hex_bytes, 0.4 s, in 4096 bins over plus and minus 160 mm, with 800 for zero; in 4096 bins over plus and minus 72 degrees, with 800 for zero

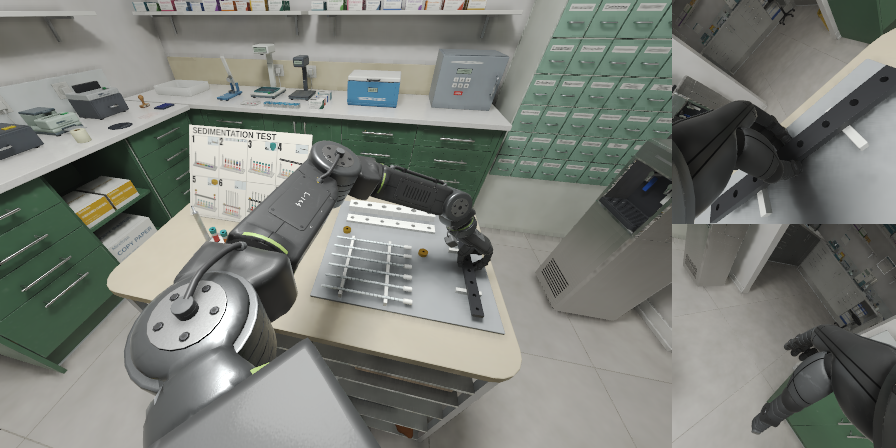R 493 286 -143, 0 100 0, 99 0 13, 81, tips 13 -10 103, 18 89 104, 3 90 105, -11 90 102, -24 88 86. L 346 501 412, 0 100 0, -98 0 22, 21, tips 13 -22 105, 18 -55 106, 3 -55 105, -8 -34 56, -18 -33 50. Base. Head 54 41. Camera 1402, 0 66 76, 100 0 0

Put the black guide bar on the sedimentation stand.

80080080080080080000080080080080080080080080080080080080080080080084CA7956B81C80572DEDA800800800800800800800800800800800800800800800800800800800800
